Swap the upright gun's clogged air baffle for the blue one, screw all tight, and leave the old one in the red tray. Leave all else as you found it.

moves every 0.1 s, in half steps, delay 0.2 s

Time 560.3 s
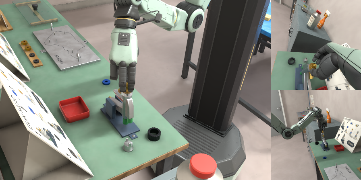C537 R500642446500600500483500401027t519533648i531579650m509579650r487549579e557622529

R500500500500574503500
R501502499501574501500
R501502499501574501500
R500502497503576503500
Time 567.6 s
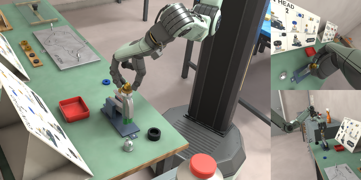C537 R500642446500600499412500548027t519533649i531579650m508579650r487549579e567615508

R501500501501500499500
hold
Rt500503500i500497500m500498500
Rt500505500i500495500m500496500
Rt500505500i500495500m500496500
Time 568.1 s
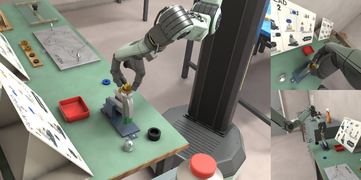C537 R500642446500600500416500554027t519533649i531579650m508579650r487549579e566612505

R500498500500498500500t500505500i500494500m500496500
Rt500504500i500494500m500496500
R500500500t500499500i500494500m500496500
R500500500500490500500i500500499m500495500
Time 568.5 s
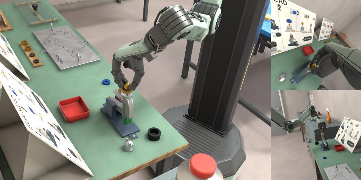C537 R500642446500600500416500554016t520538649i531573650m508574650r487549579e566612506

R500500500500470500500m500495500
R501502499500448500500t500506498i499494498m500499499
R503502500499430499500t501513497i499491499m500497498r500500497
R501500501499420499500t501517495i498489497m500495496
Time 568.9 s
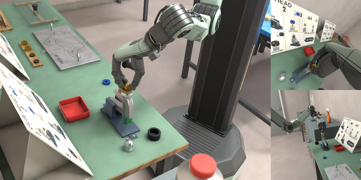C537 R500642446500600500410500544015t520537649i531572650m508570650r487549579e566614508

R500500500500420500500i498489497m499493497r500500496
R500500500499420501500i498489496r500500497
R500500500497422500500r500500497
R499500501499424499500r500500497
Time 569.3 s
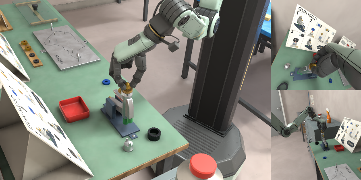C537 R500642446500600501401500488010t519541648i531570650m508570649r487549576e569622520

R499500501499424499500r500501497
R499500501499424499500r500501497
R500500500499424499500
R500500500499428499500t502515495r500501497
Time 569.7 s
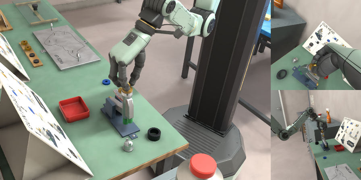C537 R500642446500600501425501434008t519541648i532568650m507569649r487549572e567626528

R499500501500438500500
R499498501500458500500
R499496499499482499500i497491497r499501499
R500494500
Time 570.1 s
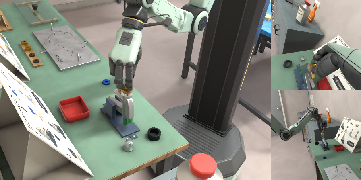C537 R500642446499600501470500405008t520542648i532568650m507569649r487551568e560624530

R500494500
Rt500512497i498491497m501496498
Rt500509498i498492497m501497499
hold
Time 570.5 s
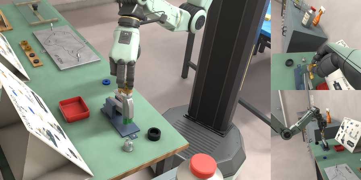C537 R500641446500600500478500402008t520542648i531569650m507569649r486552567e558623529

hold
R500490500
R500480500497502503500
R501480501491504508500
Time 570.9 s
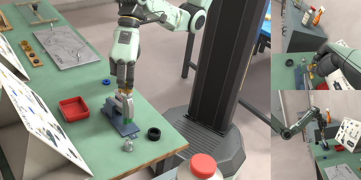C537 R500641446500600500478500402009t520541649i531569650m508569649r486552567e558623529

R503488506485506511500
R501494510481508515500t500511496
R498494515477510519500t500510497m500497499
R496498520474512521500t501512496i498491497m500496498
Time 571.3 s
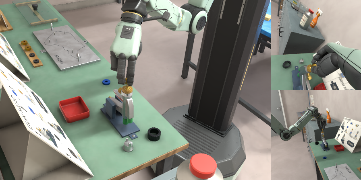C537 R500637446495600494475493403009t520541649i531569650m508569649r486552567e560625532

R493502522472512520500t501513496m500495498
R492508527472512520500t501515495i498490496m500495497
R487514531472514520500
R484520536472514520500t501514496
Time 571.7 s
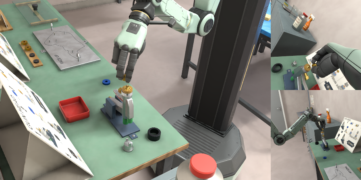C537 R498637449479595476470470409009t520541648i531569650m508570649r486552567e571632543

R481524542472514520500
R475534553472516520500
R469544564474518516500
R461552570480522510500
